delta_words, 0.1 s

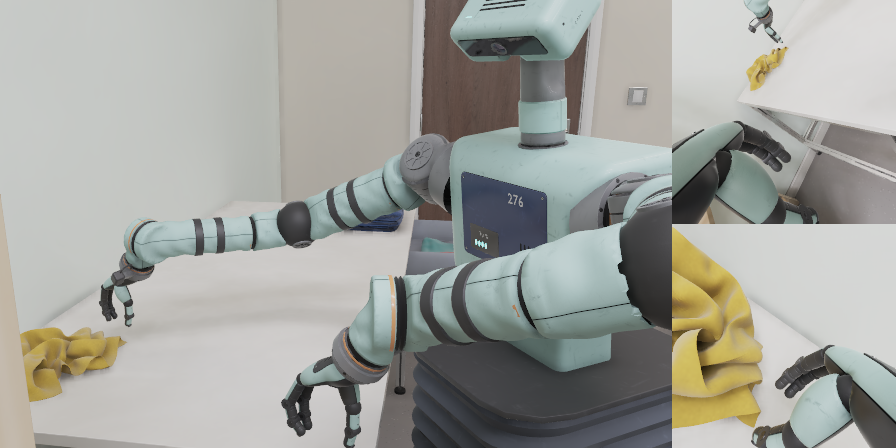R -437 500 1167, 0 100 0, -83 0 56, 41, tips 13 12 104, 18 66 106, 3 66 105. L -12 424 653, 0 100 0, 85 0 -53, 49, tips 12 -9 105, 18 -70 105, 3 -70 105. Base. Camera 1359, 0 25 97, 100 0 0

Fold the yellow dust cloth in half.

R left 1 down 4 near 1t500500500i500500500m500501500 L right 0 open 1t500500500i500499500m500499500 B500500500
